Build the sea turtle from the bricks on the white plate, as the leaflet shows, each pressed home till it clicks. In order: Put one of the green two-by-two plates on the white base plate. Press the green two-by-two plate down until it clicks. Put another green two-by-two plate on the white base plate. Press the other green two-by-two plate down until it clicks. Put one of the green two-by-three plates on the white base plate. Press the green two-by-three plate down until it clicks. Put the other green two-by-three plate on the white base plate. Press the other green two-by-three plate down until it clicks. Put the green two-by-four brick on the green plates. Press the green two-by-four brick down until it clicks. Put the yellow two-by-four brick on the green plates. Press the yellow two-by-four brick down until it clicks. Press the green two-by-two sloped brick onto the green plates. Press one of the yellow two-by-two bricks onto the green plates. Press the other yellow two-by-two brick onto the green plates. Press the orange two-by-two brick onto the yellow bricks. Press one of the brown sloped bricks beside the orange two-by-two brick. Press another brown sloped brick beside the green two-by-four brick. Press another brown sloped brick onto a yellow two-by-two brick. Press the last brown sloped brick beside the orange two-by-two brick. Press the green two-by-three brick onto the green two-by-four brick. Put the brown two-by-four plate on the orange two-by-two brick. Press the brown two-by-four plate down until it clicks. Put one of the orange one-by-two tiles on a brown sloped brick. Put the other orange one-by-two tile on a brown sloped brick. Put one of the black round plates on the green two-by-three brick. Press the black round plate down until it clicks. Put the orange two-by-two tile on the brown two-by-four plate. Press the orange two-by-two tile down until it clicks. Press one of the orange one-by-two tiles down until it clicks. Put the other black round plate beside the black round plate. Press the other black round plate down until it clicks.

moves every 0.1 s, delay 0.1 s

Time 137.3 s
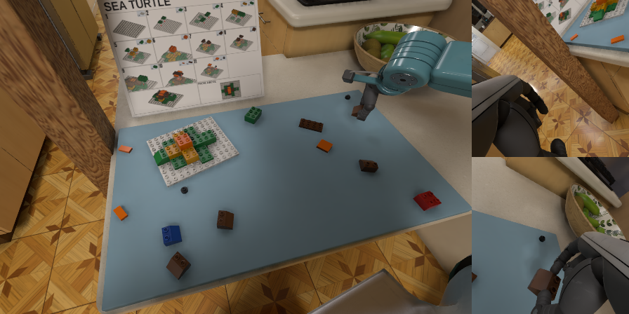C552 R582599363501600500542500591016t517525607i518567608m507545563e626541289 L386585261500600500498500400027t516482606i516425607m506456574e385535165 E476552

R438495487499486501500
R437495488499485500500
R438497487499485500500
R438497487500486500500
R438497487500486500500
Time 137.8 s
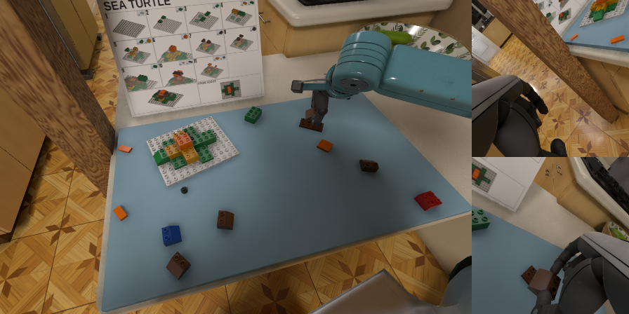C552 R549596356500600500516500599016t517525607i518567608m507545563e614553302 L386585261500600500498500400027t516482606i516425607m506456574e385535165 E476552

R437497487499485501500e458518526
R437498487499485501500e456514524
R438499487500486500500e453512522
R438499488500486500500
R438499488500486500500
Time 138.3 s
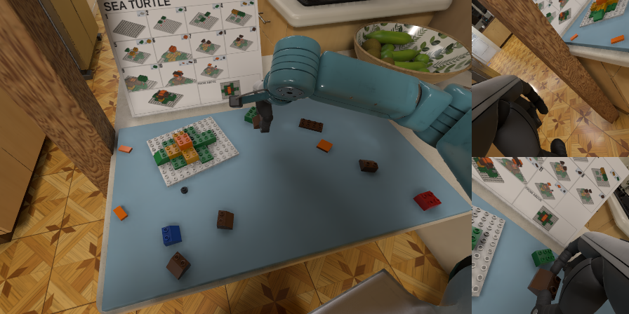C552 R516595349501600499490501599016t517525607i518567608m507545563e592563316 L386585261500600500498500400027t516482606i516425607m506456574e385535165 E476552

R438499487500486501500
R439500487500486501500
R441501488500486500500e453500506
R445501489500487500500e457497504
R451502490500488501500
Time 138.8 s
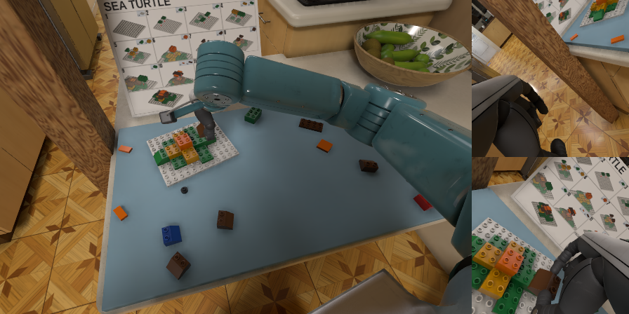C552 R483595343501600499465501594016t517525607i518567608m507545563e565566322 L386585261500600500498500400027t516482606i516425607m506456574e385535165 E476552

R458503491500490501500
R464504492500492501500
R477511495500495500500
R489517498500497500500
R497517500
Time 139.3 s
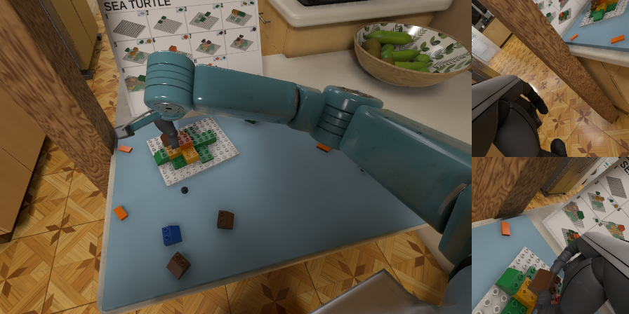C552 R465599339502600499451502587016t517525607i518567608m507545563e548567321 L386585261500600500498500400027t516482606i516425607m506456574e385535165 E476552

R500512500
R501507500
R501503500
hold
R500500500
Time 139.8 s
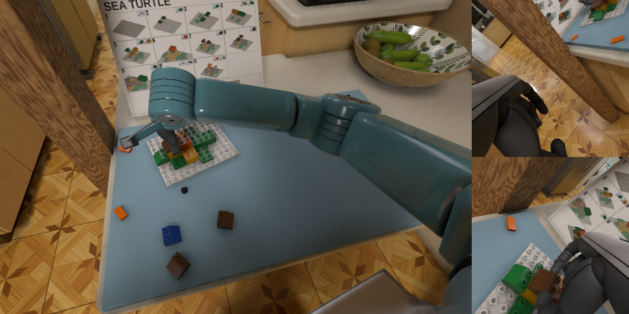C552 R465603339501600499451501587016t517525607i518567608m507545563e549569320 L386585261500600500498500400027t516482606i516425607m506456574e385535165 E476552

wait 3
R501500501499500501500
R501501501
R501502501
R501503501
R501503501
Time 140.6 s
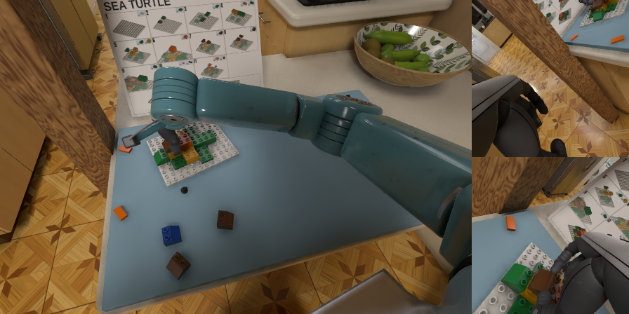C552 R465603339500600498451502587016t517525607i518567608m507545563e549569320 L386585261500600500498500400027t516482606i516425607m506456574e385535165 E476552

R501503501
R500503500
R500504500
R500504500
R501503500
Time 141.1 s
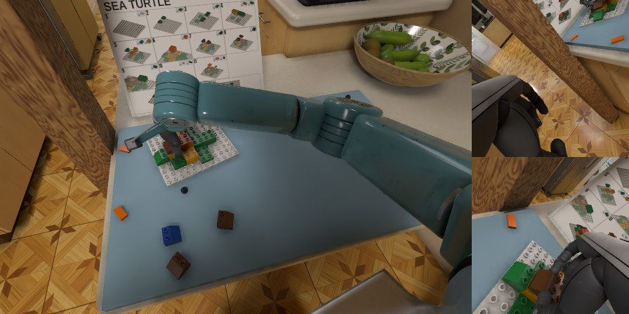C552 R465605340500600498451502587016t517525607i518567608m507545563e550570320 L386585261500600500498500400027t516482606i516425607m506456574e385535165 E476552

R501504500
R501503500499499500500
hold
hold
R501505499t500510496i502488495
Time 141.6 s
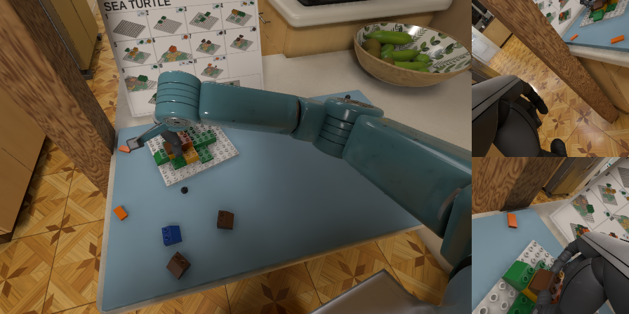C552 R465605340500600498450502587016t517525607i518567608m507545563e550570320 L386585261500600500498500400027t516482606i516425607m506456574e385535165 E476552

R501507499500500499500t500515494i503483492
R501510498500500498500t500517493i503482491
R502513498
R502513498499500498500e501501500
R503515498t501517493
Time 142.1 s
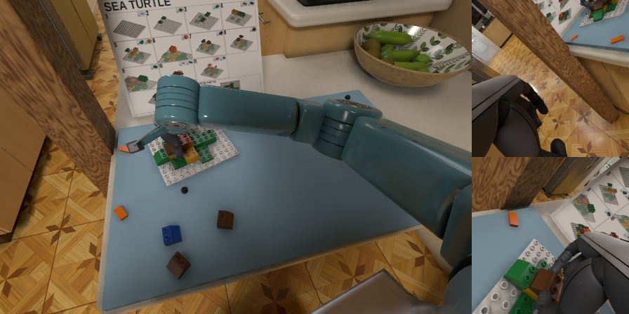C552 R465606340500600499450501587016t517525606i517568607m507545563e550571320 L386585261500600500498500400027t516482606i516425607m506456574e385535165 E476552

R503515498
R503514498499500498500
hold
hold
R501506499499500499500t501509498i502490497 L507498502500505500500
